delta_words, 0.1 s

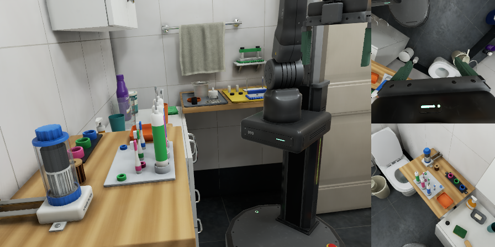R 318 81 609, 0 100 0, 69 0 -72, 110. Camera 313, -2 32 95, 100 7 0

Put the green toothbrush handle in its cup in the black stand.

R right 0
